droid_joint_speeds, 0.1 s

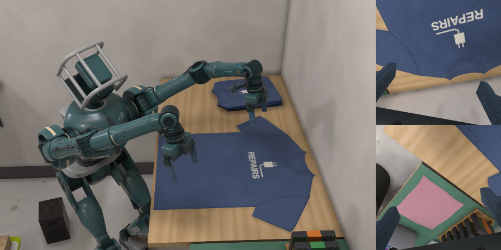R joints 121 -4 -92 39 -75 100 -145, 564 16 1107, 23 4 -97, -18 98 0, 110. L joints 132 42 -116 49 -74 102 -158, 552 434 1110, 19 6 -98, -33 94 0, 110. Torso joints 263. Base. Camera 1361 -668 2079, -60 53 -60, 68 73 -3

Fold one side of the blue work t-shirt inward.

[0.00, 0.02, 0.00, 0.02, 0.00, 0.00, 0.00, 0.00, 0.00, -0.01, 0.00, 0.00, 0.00, 0.00, 0.01, 0.00, 0.000, 0.009, 0.020, -0.11]
